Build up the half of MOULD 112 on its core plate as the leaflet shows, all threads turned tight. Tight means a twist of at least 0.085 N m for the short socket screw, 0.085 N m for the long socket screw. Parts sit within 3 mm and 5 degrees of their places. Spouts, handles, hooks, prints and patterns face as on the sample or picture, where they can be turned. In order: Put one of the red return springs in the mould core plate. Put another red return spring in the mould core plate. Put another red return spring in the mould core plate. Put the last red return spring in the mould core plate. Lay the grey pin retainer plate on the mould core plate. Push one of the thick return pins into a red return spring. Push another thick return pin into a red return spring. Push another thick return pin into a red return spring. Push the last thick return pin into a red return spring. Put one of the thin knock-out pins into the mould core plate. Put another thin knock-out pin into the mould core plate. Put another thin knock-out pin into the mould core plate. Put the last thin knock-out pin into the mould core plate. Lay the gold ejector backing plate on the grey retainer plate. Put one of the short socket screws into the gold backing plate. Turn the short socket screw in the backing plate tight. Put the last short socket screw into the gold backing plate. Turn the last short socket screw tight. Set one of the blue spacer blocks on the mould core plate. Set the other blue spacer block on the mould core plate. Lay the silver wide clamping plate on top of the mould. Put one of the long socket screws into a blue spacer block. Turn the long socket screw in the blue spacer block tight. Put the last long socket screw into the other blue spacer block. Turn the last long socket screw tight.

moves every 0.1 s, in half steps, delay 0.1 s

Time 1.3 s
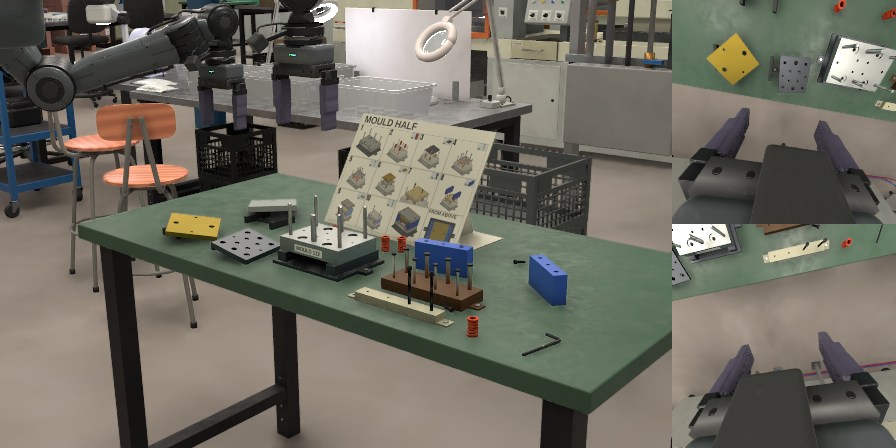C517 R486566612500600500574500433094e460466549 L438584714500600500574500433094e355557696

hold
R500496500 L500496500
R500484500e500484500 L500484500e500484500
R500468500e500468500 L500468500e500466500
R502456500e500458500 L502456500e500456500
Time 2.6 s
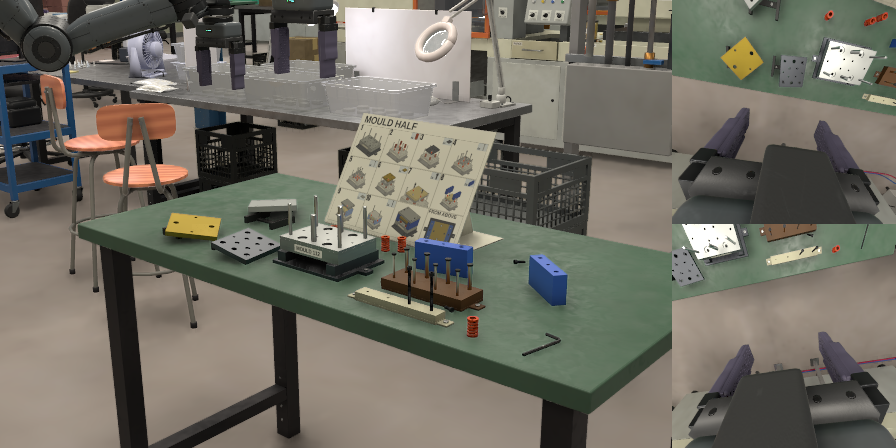C517 R486544612500600500574500433094e460446549 L438562714500600500574500433094e355537697

R500472500e504466501 L500472500e497462497
R500488500e503480503 L500488500
hold
hold
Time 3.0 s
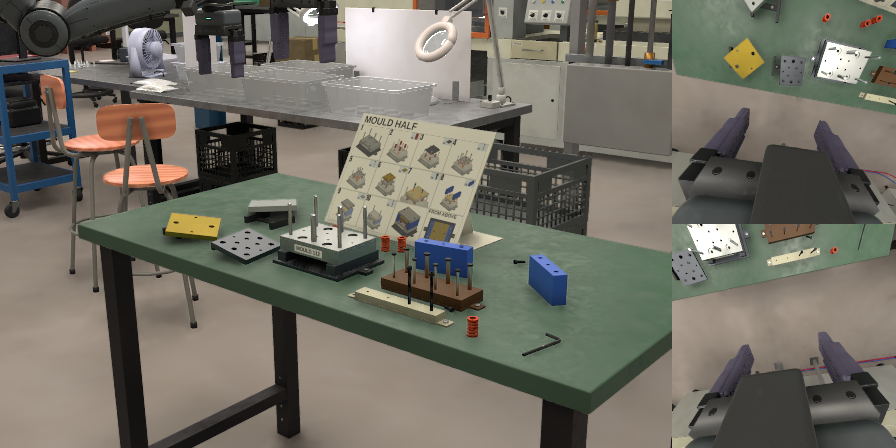C517 R486539612500600500574500433094e461439549 L438557714500600500574500433094e354530696

hold
R500498500
hold
B503500497
B511500490
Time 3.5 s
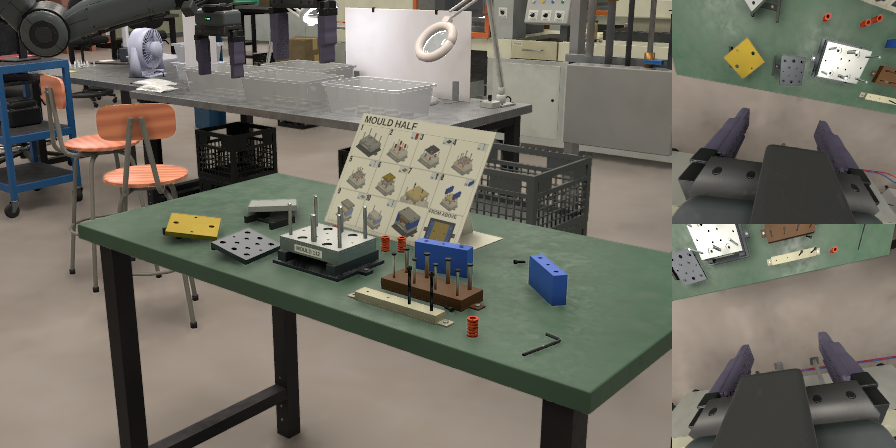C517 R486539611500600500574500433094e460439549 L438557714500600500574500433094e355530696

B520500482
B529500474
B537500467
B545500460
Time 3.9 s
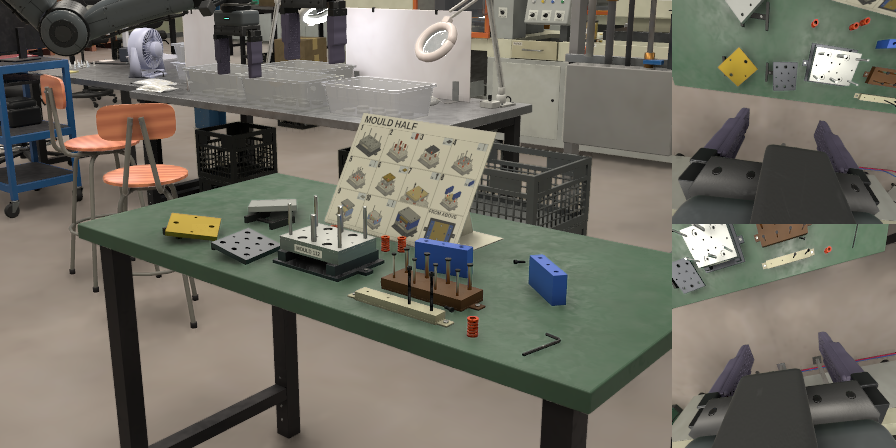C517 R491539610500600500569500428094e462439549 L450557715500600500569500428094e363530701

B551500454
B556500449
B561499445
B565498442
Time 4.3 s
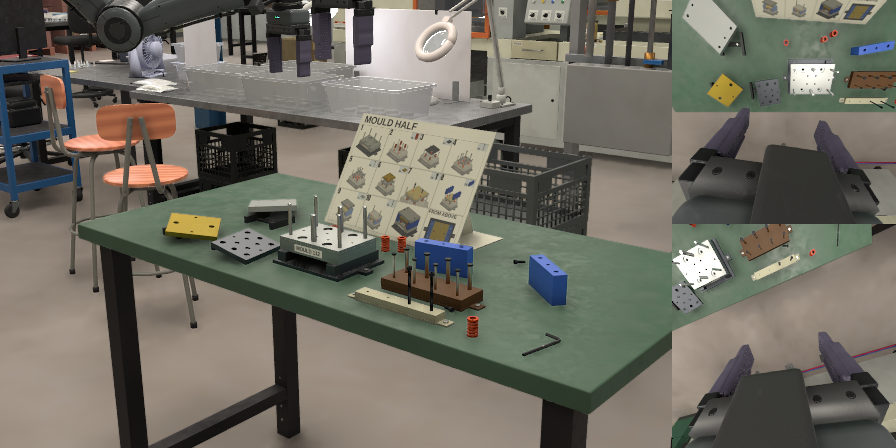C517 R503539605500600500558500419094e465439549 L478557715500600500558500419094e389530713

B567498440
B568498439
B568498438
B566498439
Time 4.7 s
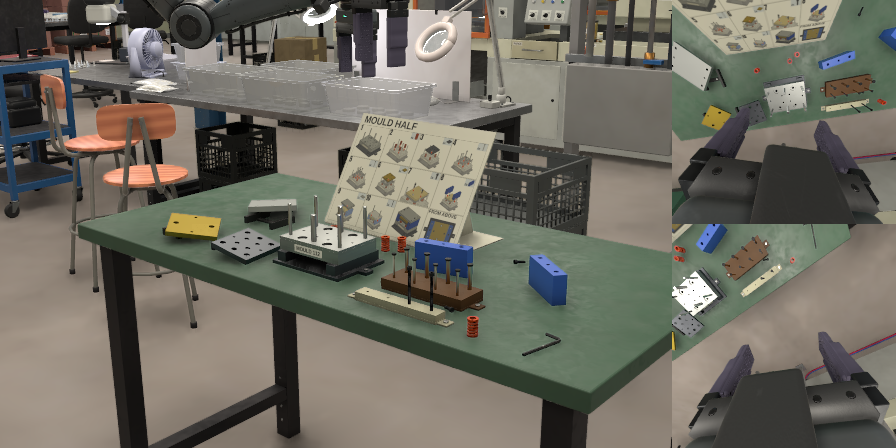C517 R518539596500600500542500409094e470439548 L513557709500600500542500409094e425530724

B564499442
B561499445
B556499450
B550499455
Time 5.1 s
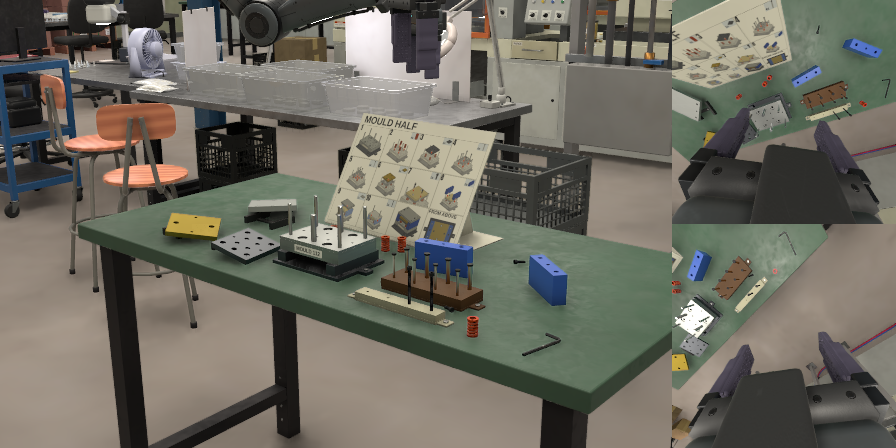C517 R529539585500600500525500403094e474439546 L545557697500600500525500403094e462530727

B543500461
B536500467
B528500475
B519500482
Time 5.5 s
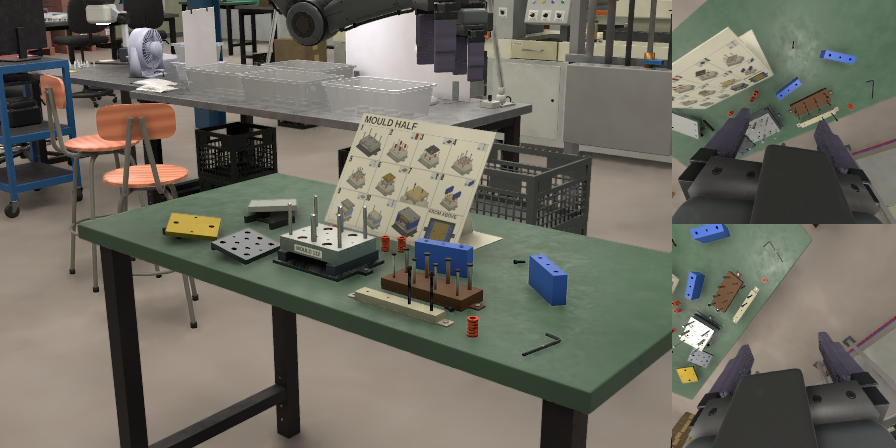C517 R536539576500600500514500401094e476439544 L564557686500600500514500401094e487530725

B510500490
hold
hold
hold
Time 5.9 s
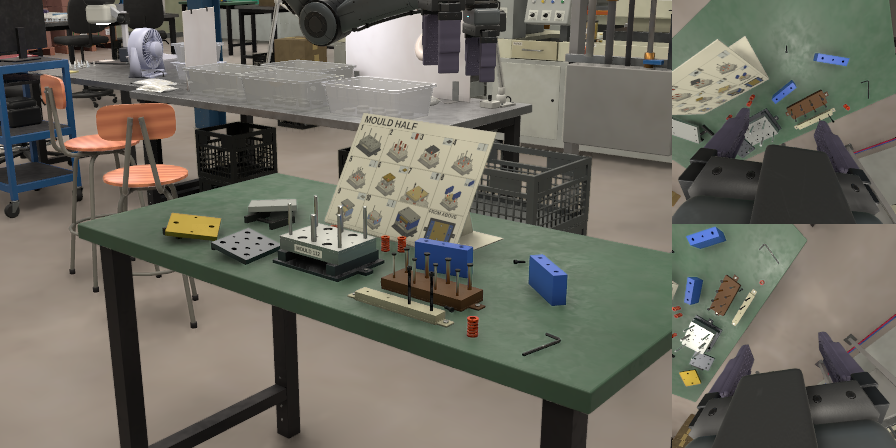C517 R537539574500600500511500401094e477439544 L568557683500600500511500401094e494530724

hold
hold
E507500
E530501
E562501
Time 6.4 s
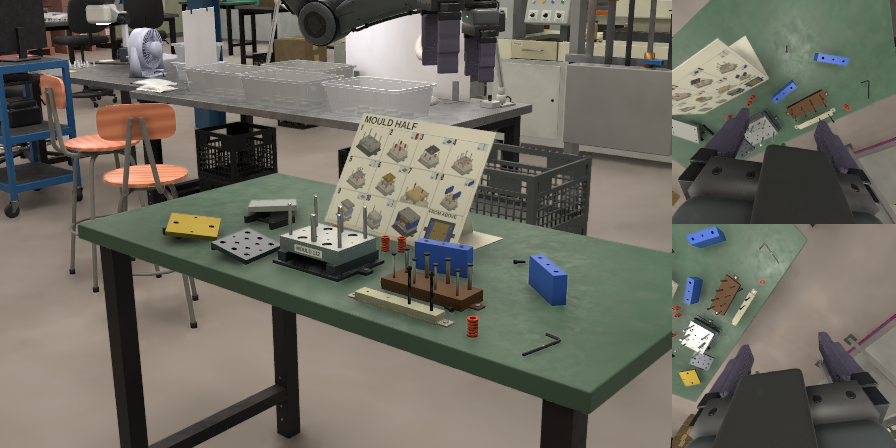C517 R537539574500600500512500401094e477439544 L568557683500600500512500401094e494530724

E592502
E607502
E601502
E576502
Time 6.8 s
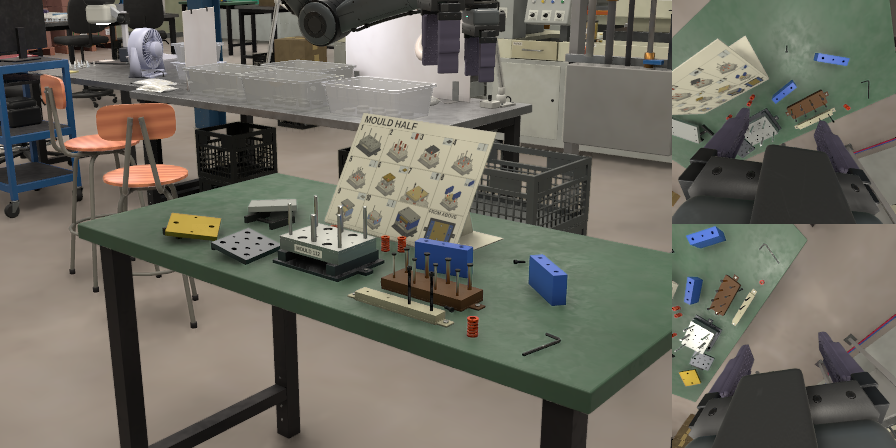C517 R537539574500600500512500401094e477439544 L568557683500600500512500401094e494530724

hold
hold
hold
hold
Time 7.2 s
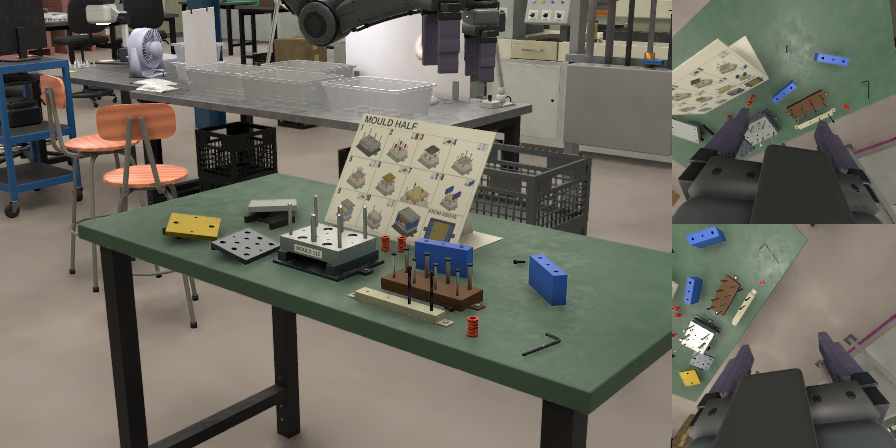C517 R537539574500600500511500401094e477439544 L568557683500600500512500401094e494530724

hold
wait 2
L500502500
L497512506
L490530515
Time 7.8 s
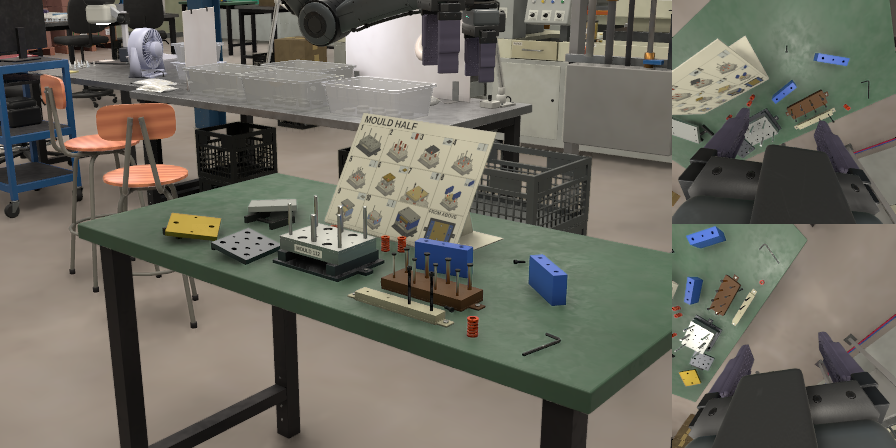C517 R537539574500600500511500401094e477439544 L568557683500600500511500401094e494530724

L481550524500498500500
L472568533
L463584544e437546523
L452596551500498500500
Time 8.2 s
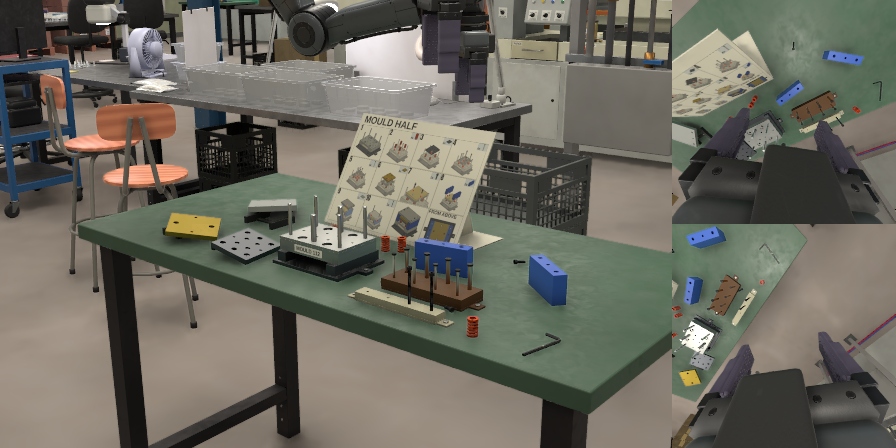C517 R537539574500600500511500401094e477439544 L563570689500600500512500401094e488535728

L438602553
L429602556
L421598555
L415590553e398530531
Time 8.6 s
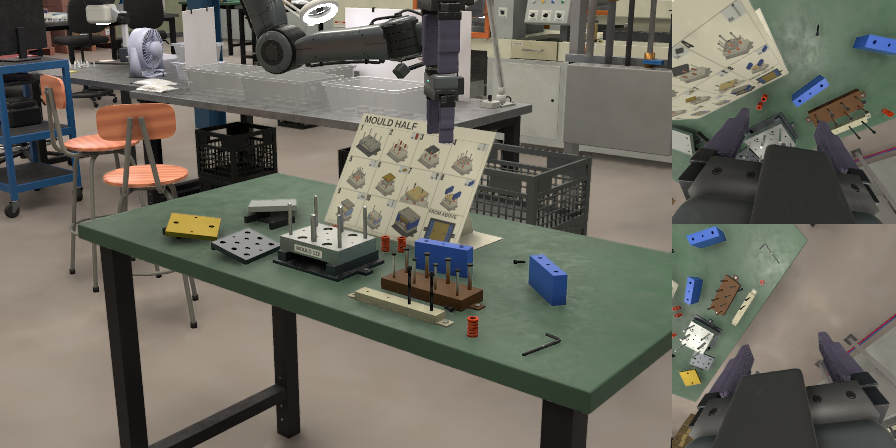C517 R537539574500600500511500401094e477439544 L549592701500600500513500401094e469546735

L416578547e400522527
L421566541500502500500
L430552534
L443538526500502500500
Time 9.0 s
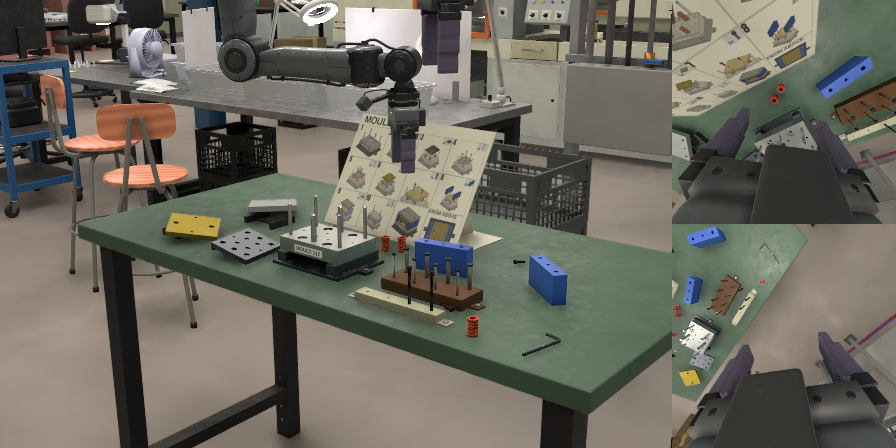C517 R537539574500600500511500401094e477439544 L531609711500600500512500401094e448551742

L460524518
L479512508
L492504503
hold
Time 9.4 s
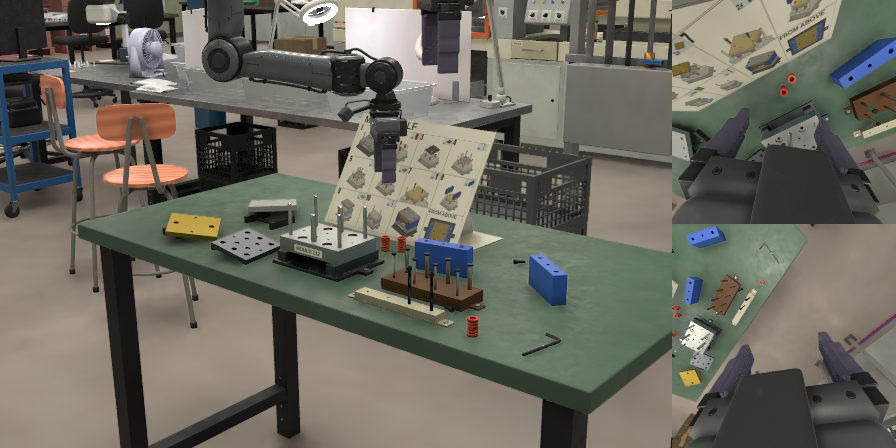C517 R537539574500600500511500401094e477439544 L523613715500600500512500401094e438551745

hold
L500502500500500500460
L500514500500500500460
L500530500500500500460
L500556500
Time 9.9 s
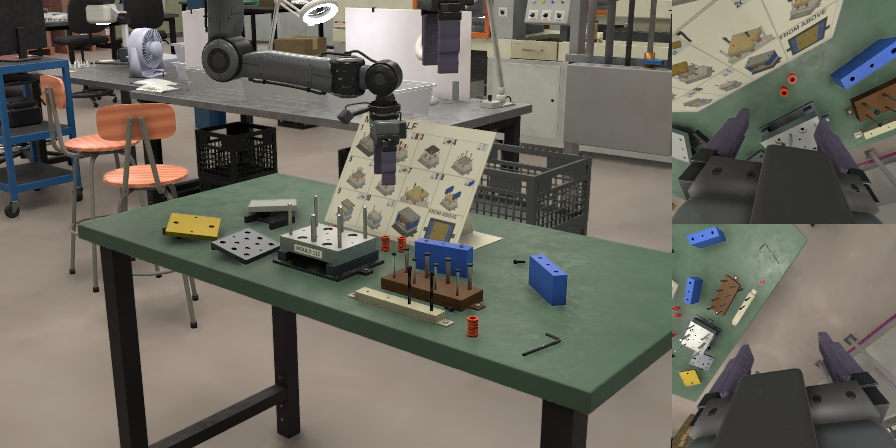C517 R537539574500600500511500401094e477439544 L523616715500600500512500401094e438551745

L502580500500500500460
L500590500500500500461e521500496
L500586500
L500564502
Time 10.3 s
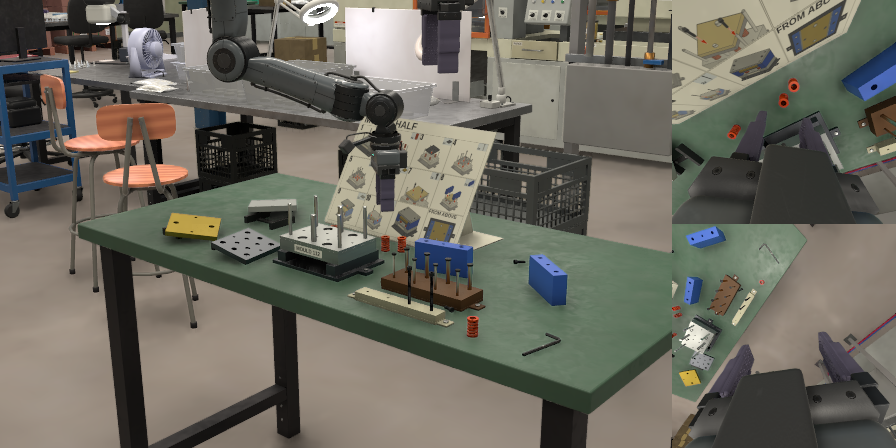C517 R537539574500600500511500401094e477439544 L523633715500600500512500401041e441551743

L500538498
L500518500
hold
hold
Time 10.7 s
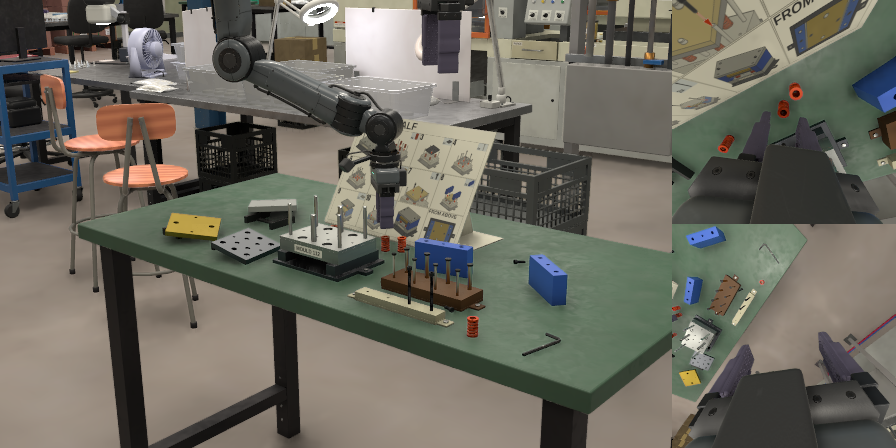C517 R537539574500600500512500401094e477439544 L523641715500600500512500401038e444551742

hold
hold
L500510500500500500492
L500524500
L502532500
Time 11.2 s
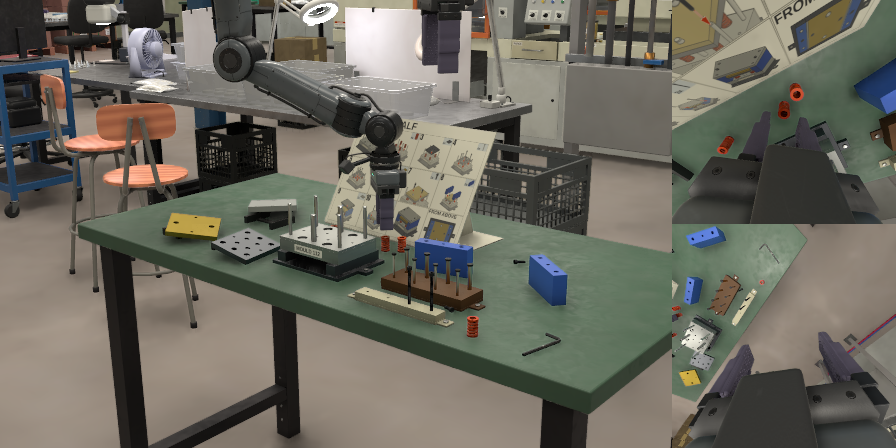C517 R537539574500600500511500401094e477439544 L523642715500600500512500401038e445551742

L502536500
L502534500
L500526500
L500514500
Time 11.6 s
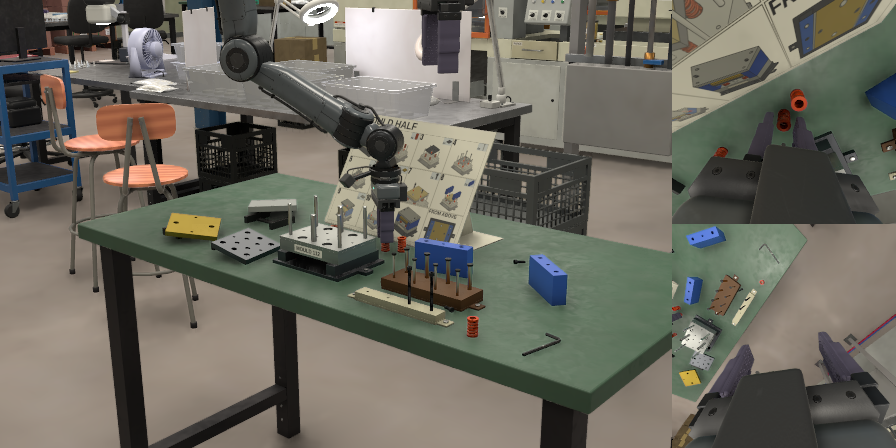C517 R537539574500600500511500401094e477439544 L524650715500600500512500401030e449551741

hold
hold
L500500500500502500480
L500500500
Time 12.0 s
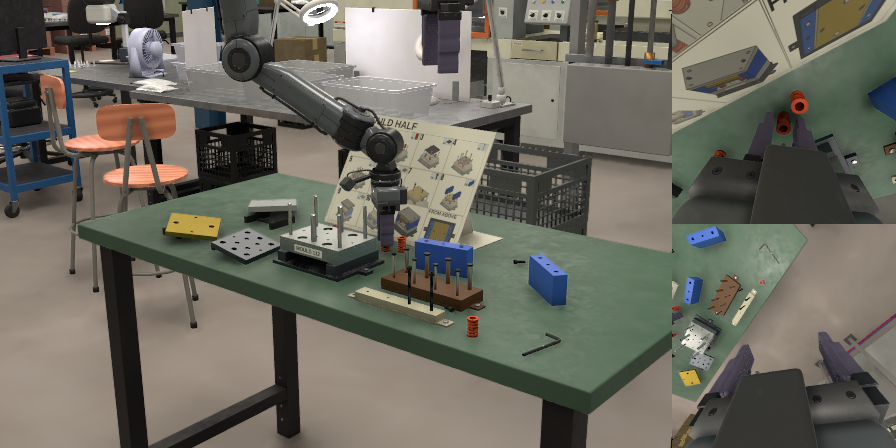C517 R537539574500600500512500401094e477439544 L524651715500600500512500401030e450551741

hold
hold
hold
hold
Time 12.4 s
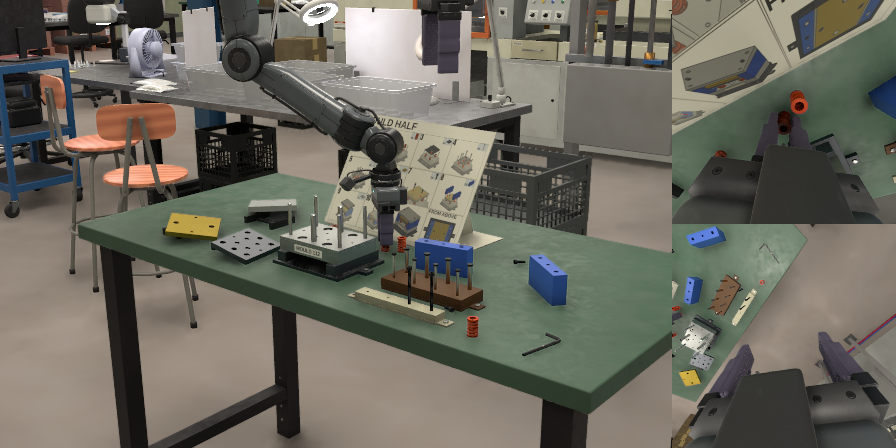C517 R537539574500600500511500401094e477439544 L524651715500600500511500401019e450551741

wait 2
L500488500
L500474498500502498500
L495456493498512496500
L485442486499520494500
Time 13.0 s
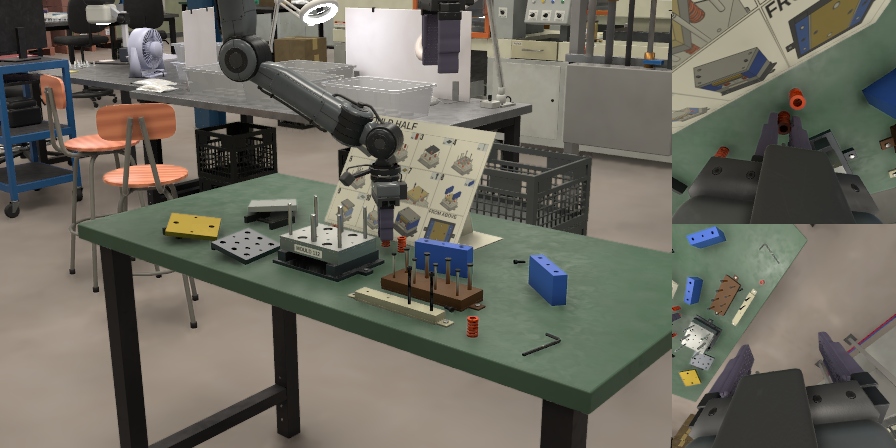C517 R537539574500600500511500401094e477439544 L523647714501600500509500400019e448551741

L467442470499524492500
L451446454499526492500
L442448445499526492500
L444450445499526492500
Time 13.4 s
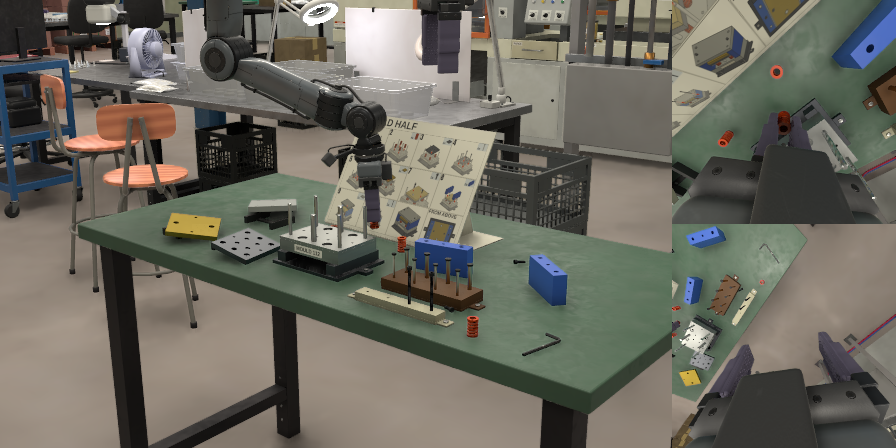C517 R537539574500600500511500401094e477439544 L515634707507600498490499400019e437551747

L453462452499524492500
L464478464499522494500
L478502477499518494500
L487526488499516494500
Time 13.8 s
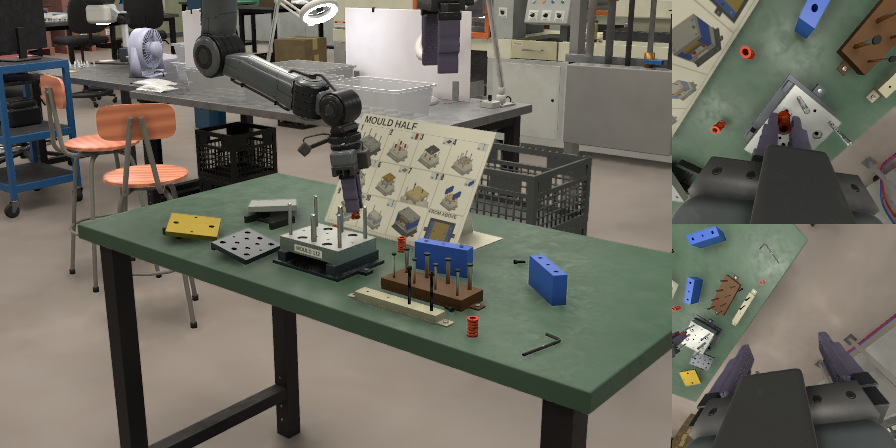C517 R537539574500600500511500401094e477439544 L506627697512599496473499404019e432550755

L494530495500512496500
L500524498500506498500
L502520500
L500514500
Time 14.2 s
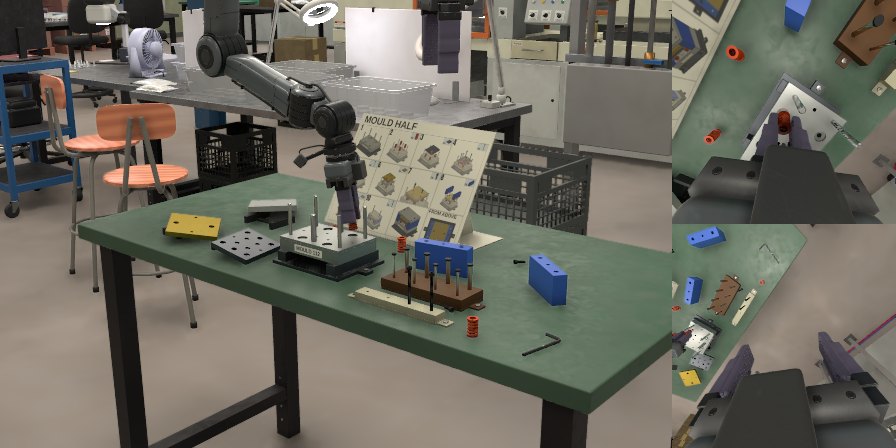C517 R537539574500600500511500401094e477439544 L505633696515599495466500406019e433550757

L500508500
hold
hold
hold
L500504500
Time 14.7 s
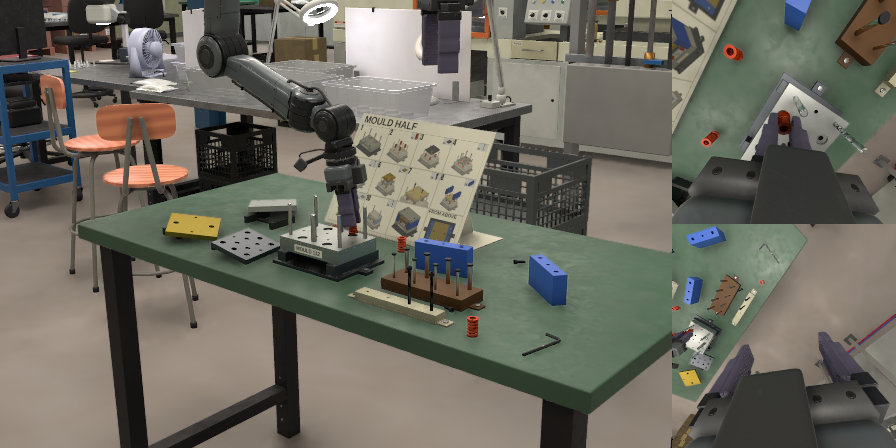C517 R537539574500600500512500401094e477439544 L505635696515599495466500406019e434550756

L500510500
L500508502500500502500
L498504502502500504500
L498504500505500511500
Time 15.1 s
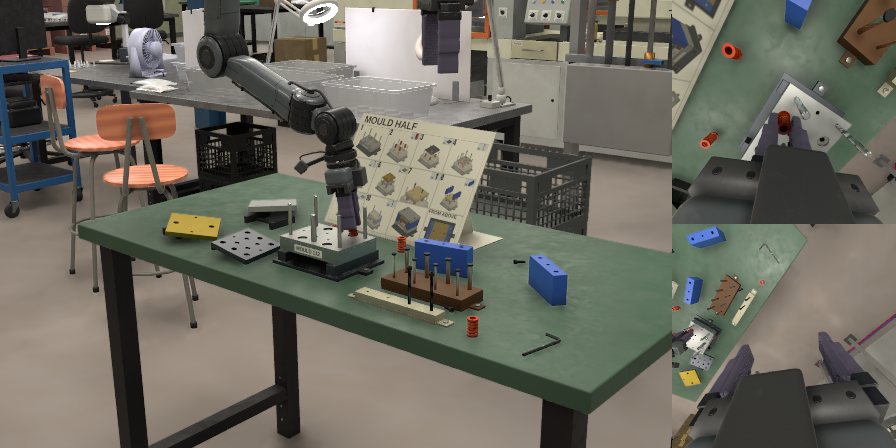C517 R537539574500600500511500401094e477439544 L505636697514599495466500406019e434550756

L502504500506500517500
L506504501506500519500
L502504498506500515500
L500502498503500508500
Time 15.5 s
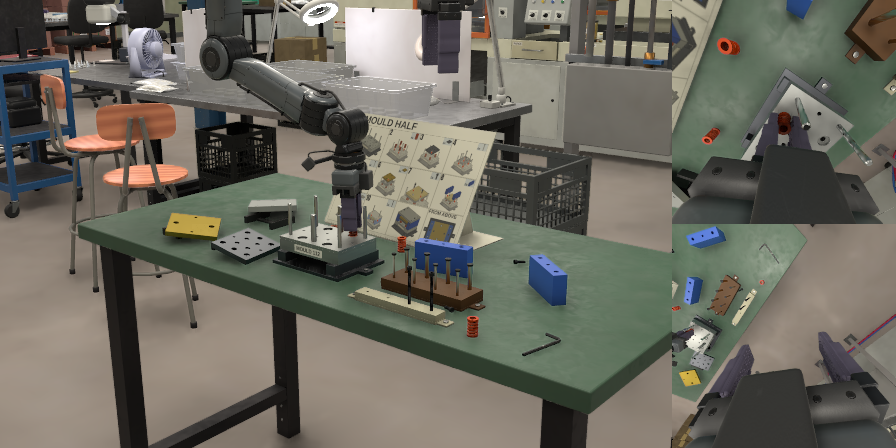C517 R537539574500600500511500401094e477439544 L505637697502600499466500406019e436551750

hold
hold
L500500500500500500510
L500500500500500500507
hold
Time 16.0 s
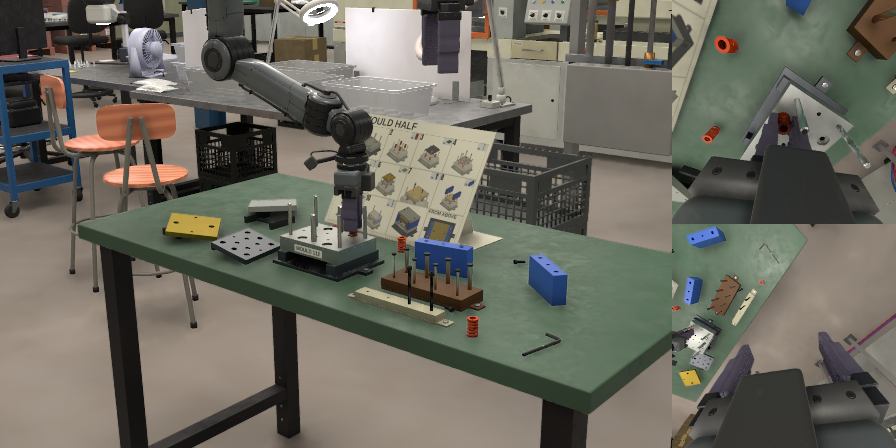C517 R537539574500600500512500401094e477439544 L505637696500600500466500406019e438551748

hold
hold
hold
hold
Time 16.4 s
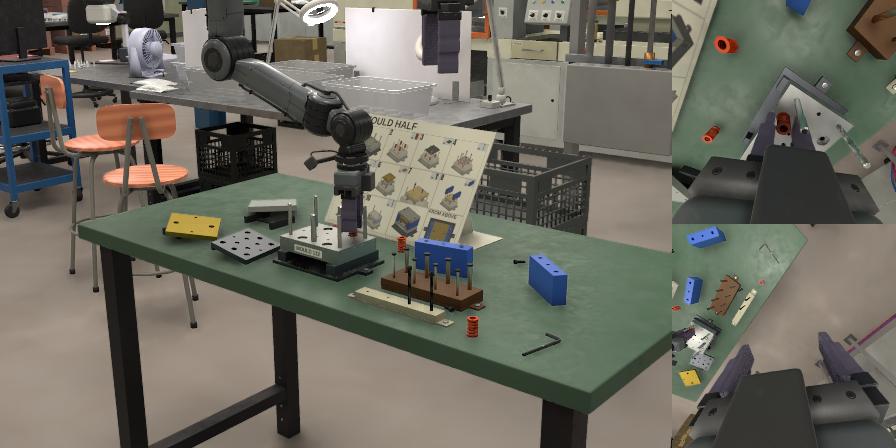C517 R537539574500600500511500401094e477439544 L505637696500600500466500406026e438551748

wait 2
L500486500
L500470500
L500448502
L500432504
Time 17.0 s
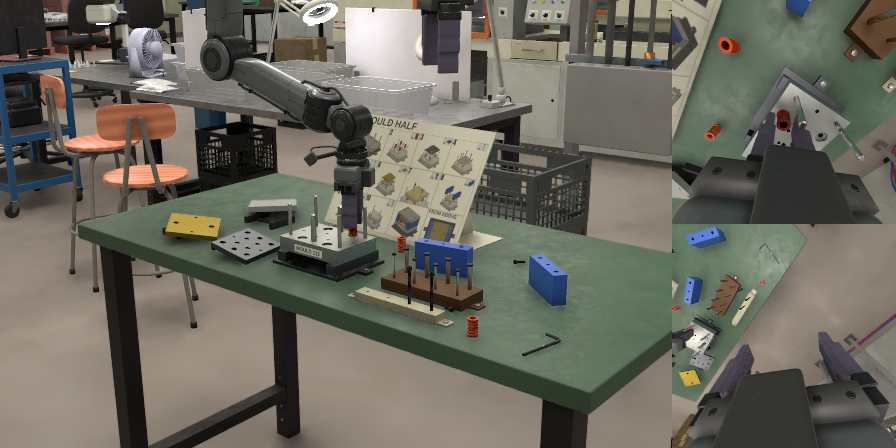C517 R537539574500600500512500401094e477439544 L505634696500600500466500406026e437551748

L497440512
L493460525
L486484551
L481504574
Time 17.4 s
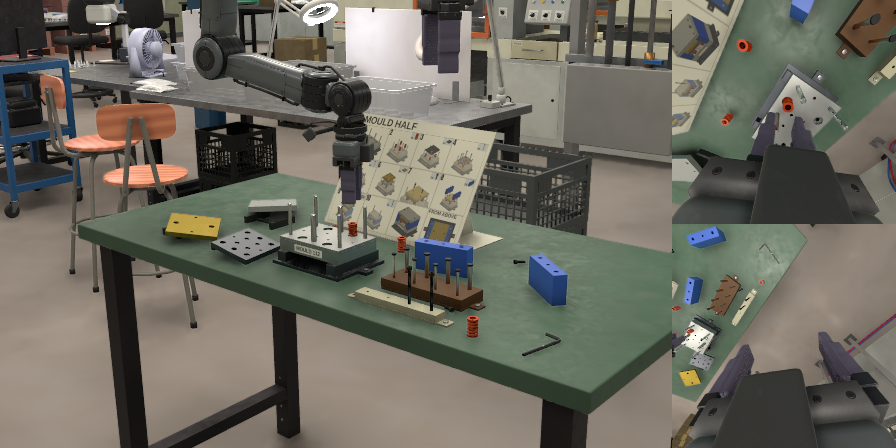C517 R537539574500600500511500401094e477439544 L505622699500600500466500406026e432550751

L478516588
L477518596
L477516598
L477518594
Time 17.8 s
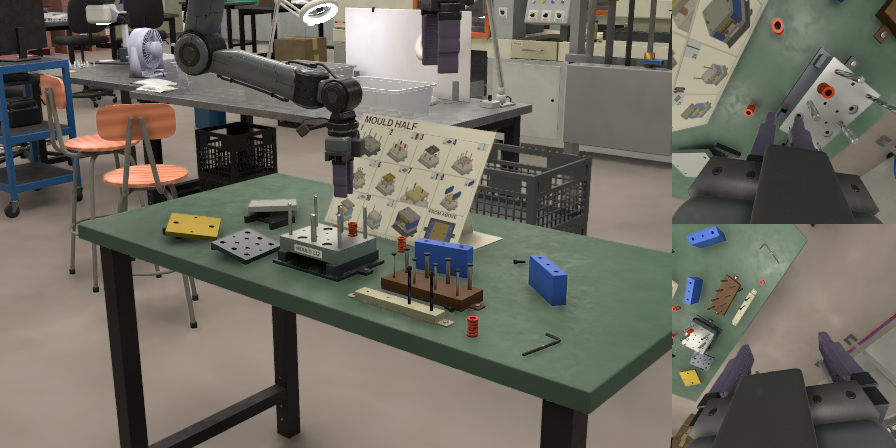C517 R537539574500600500511500401094e477439544 L500624718500600500466500406026e420548754

L481524578
L485532559502500500512
L492548533
L498562514
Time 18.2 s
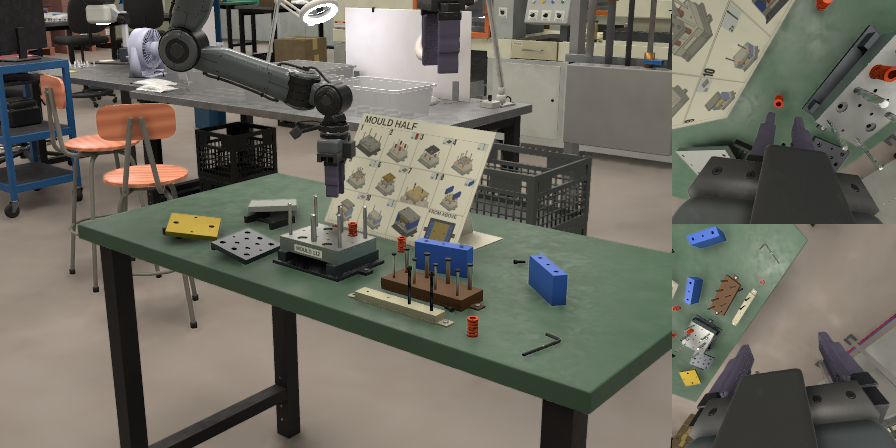C517 R537539574500600500511500401094e477439544 L496629735500600500466500406026e412546754

L502552504
L500534500
L500518500
hold
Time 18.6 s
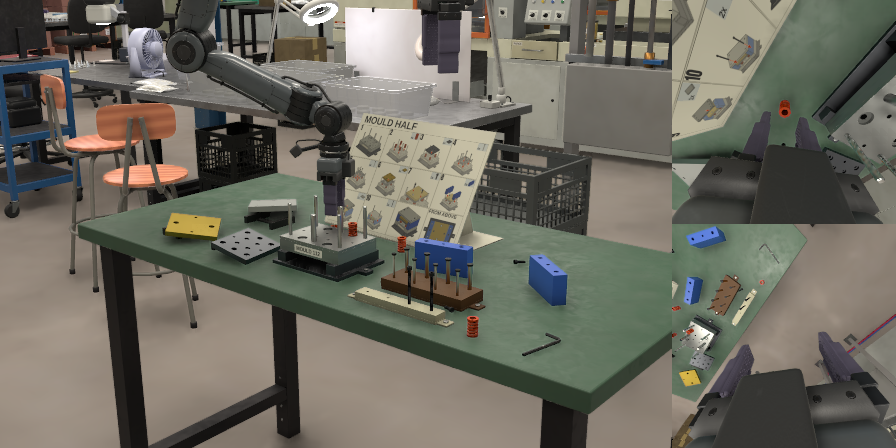C517 R537539574500600500511500401094e477439544 L496640737500600500466500406038e416547756

hold
hold
hold
L500510500500500500492
L500524500
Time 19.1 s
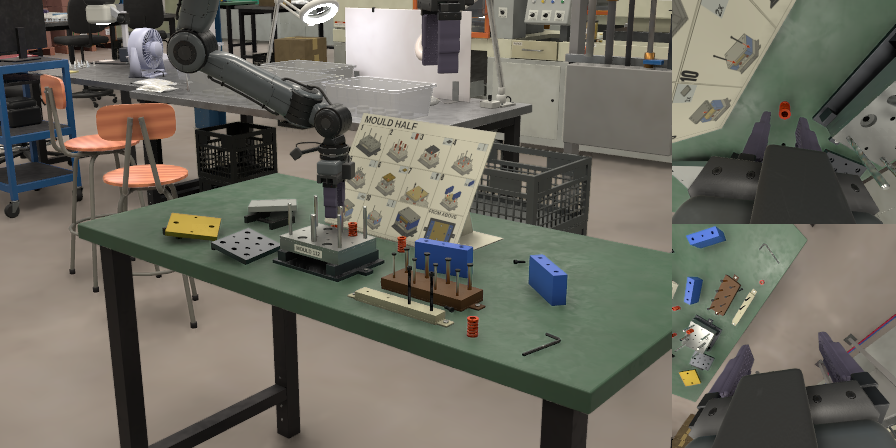C517 R537539574500600500512500401094e477439544 L495641737500600500466500406038e417547756

L500534498
L500536498
L500534500
L500526500
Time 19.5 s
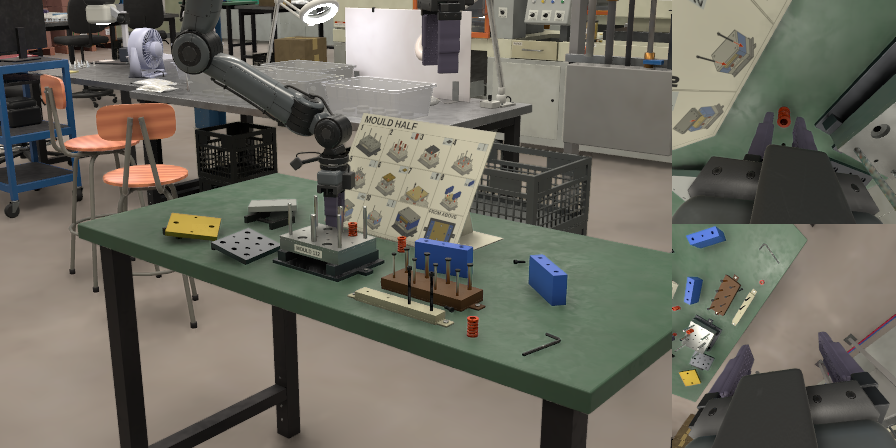C517 R537539574500600500511500401094e477439544 L495648737499600500466500406030e420547756

L500514500
hold
hold
L500500500500500498480
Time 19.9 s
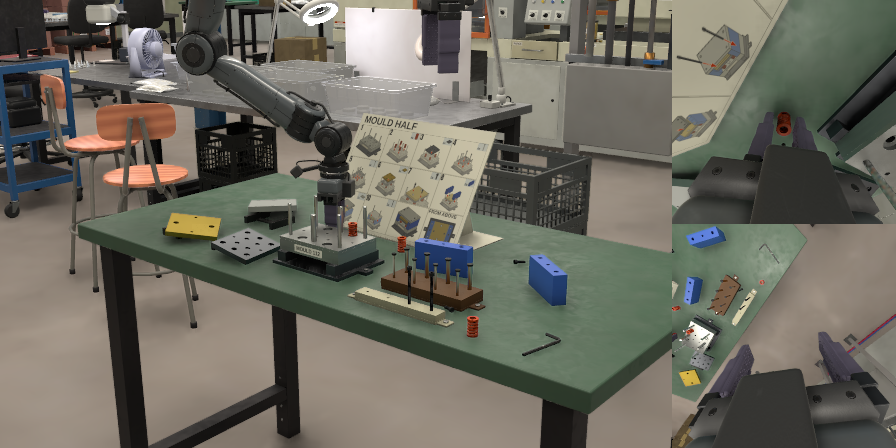C517 R537539574500600500512500401094e477439544 L495651737500600500466500406030e422548756

hold
hold
hold
hold
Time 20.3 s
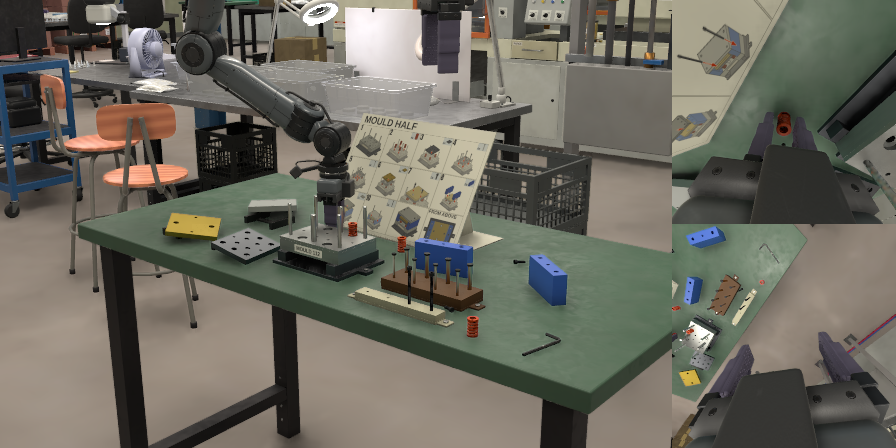C517 R537539574500600500511500401094e477439544 L495651737501600500466501406030e422548756

hold
hold
hold
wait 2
L500488500
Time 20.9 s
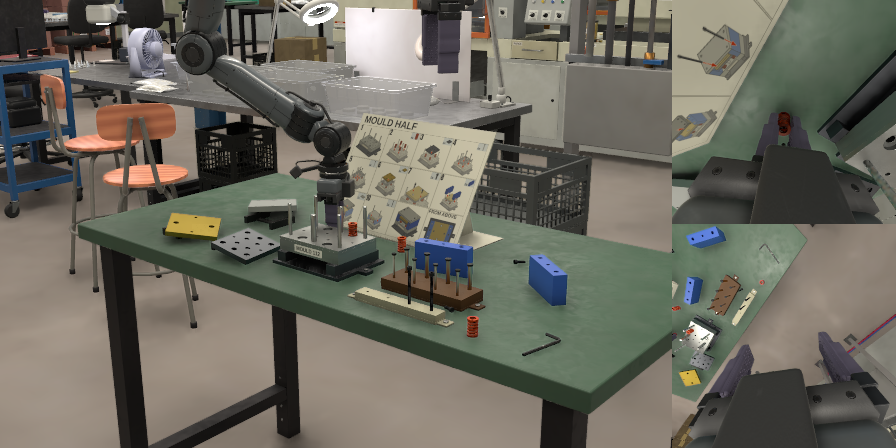C517 R537539574500600500511500401094e477439544 L495651737500600500466501406018e422548757

L500470498
L499446494498500498500
L499426488
L497416473498500496500
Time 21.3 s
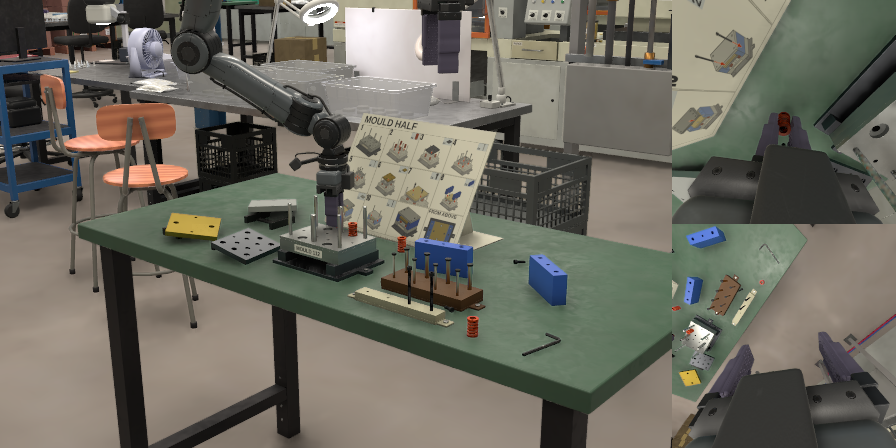C517 R537539574500600500511500401094e477439544 L495645736501600500466500406018e418547757

L495410459498500496500
L492414447498500496500
L493420437497500494500
L492428433
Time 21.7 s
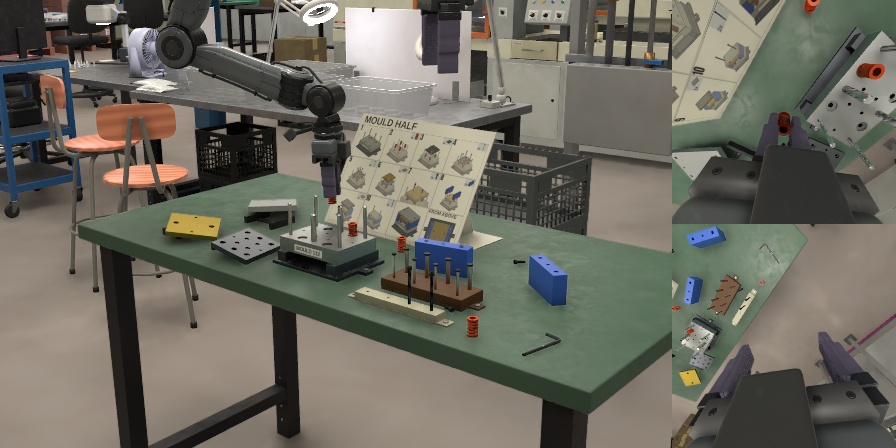C517 R537539574500600500511500401094e477439544 L494625728505600499466500406018e410544758

L490438432498500496500
L493466441497500494500
L493500453497500494500
L496538463497500494500
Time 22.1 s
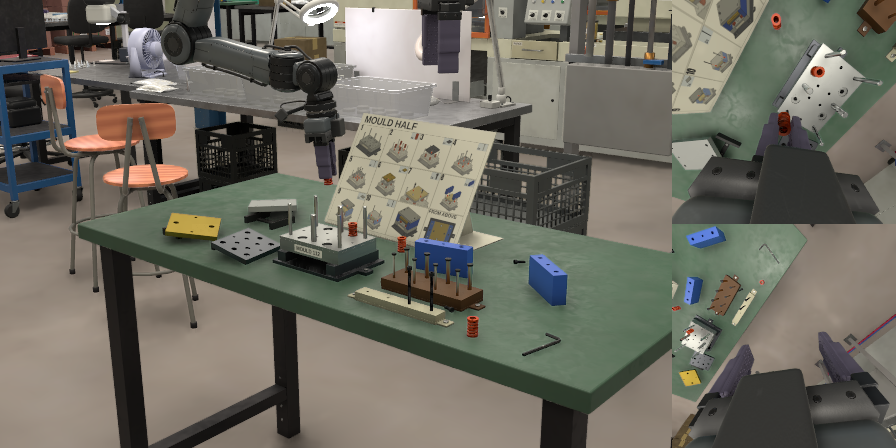C517 R537539574500600500511500401094e477439544 L492613714509600497466501406018e413543766

L499566478497500494500
L499578488496500496500
L498572496498500496500
L502552500
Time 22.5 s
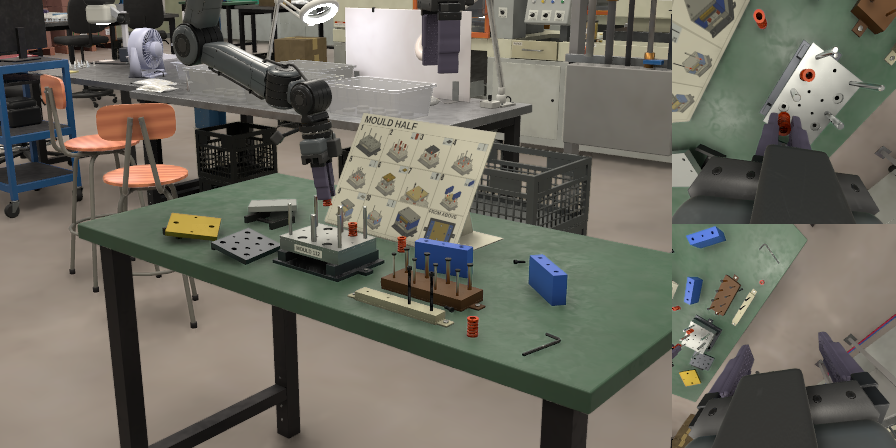C517 R537539574500600500512500401094e477439544 L492625709513599495466500406018e419545768

L500532500498500498500e510502499
L500520500
L500514502
L500508500
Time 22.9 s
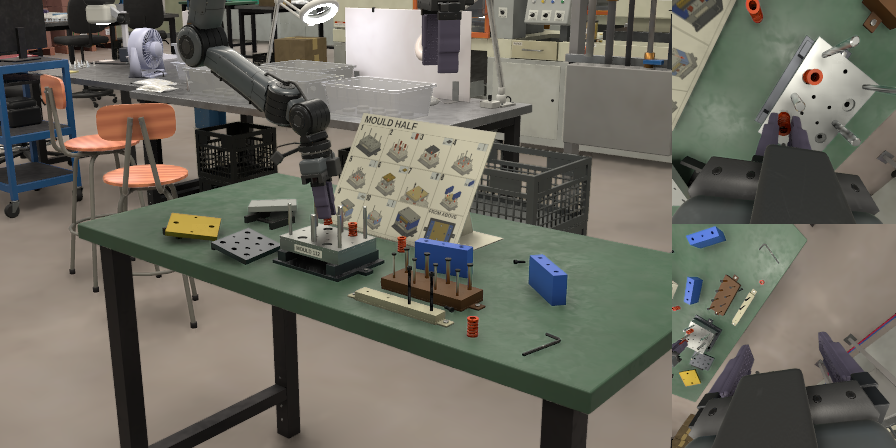C517 R537539574500600500512500401094e477439544 L492634709515599495466500406018e421545767

hold
hold
hold
L500504500
